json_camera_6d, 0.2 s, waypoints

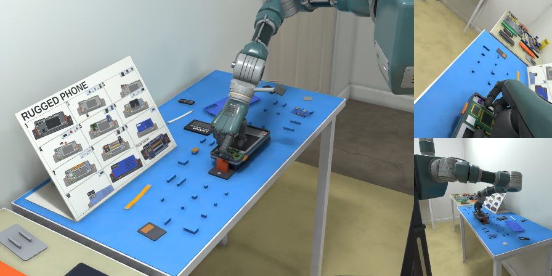R 69 41 1440, 3 87 50, -55 43 -71, 25, tips 17 19 107, 17 73 108, 6 45 63, -10 42 56, -22 42 51. Base. Camera 799, -3 -86 -50
{"arm": {"position": [0.069, 0.041, 1.440], "rotation": [0.831, 0.254, -0.494, -0.555, 0.433, -0.711], "gripper": 0.025, "thumb": [0.017, 0.019, 0.107], "index": [0.017, 0.073, 0.108], "middle": [0.006, 0.045, 0.063], "ring": [-0.010, 0.042, 0.056], "little": [-0.022, 0.042, 0.051]}, "base": [0.000, 0.000, 0.000]}

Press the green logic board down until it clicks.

{"arm": {"position": [0.069, 0.041, 1.439], "rotation": [0.831, 0.254, -0.494, -0.555, 0.433, -0.711], "gripper": 0.027, "thumb": [0.016, 0.017, 0.107], "index": [0.017, 0.075, 0.108], "middle": [0.006, 0.045, 0.069], "ring": [-0.010, 0.041, 0.061], "little": [-0.022, 0.041, 0.055]}, "base": [0.000, 0.000, 0.000]}
